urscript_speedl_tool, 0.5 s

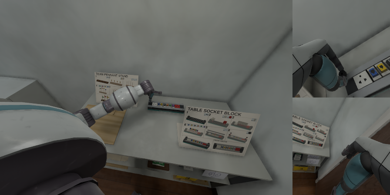R 466 143 -284, 0 100 0, 56 0 83, 119, tips 21 -14 152, 30 130 154, 6 130 154. L 40 642 649, 0 100 2, -14 2 -99, 8, tips 22 -37 153, 24 -76 155, 9 -55 79. Base. Head 34 44. Camera 731, 0 70 72, 100 0 0

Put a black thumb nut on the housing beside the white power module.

speedl(in_tool([0.000, 0.000, 0.000, 0.00, 0.00, 0.00]), a=5) # right
rq_move(0) # right
set_thumb([0.000, 0.000, 0.000]) # right
set_index([0.000, 0.000, 0.000]) # right
set_middle([0.000, 0.000, 0.000]) # right
speedl(in_tool([-0.002, 0.000, 0.023, 0.02, 0.00, 0.00]), a=5) # left
rq_move(255) # left
set_thumb([0.000, 0.000, 0.000]) # left
set_index([0.000, 0.000, 0.000]) # left
set_middle([0.000, 0.000, 0.000]) # left
set_base([0.000, 0.000, 0.000])
set_head([0.00, 0.00])
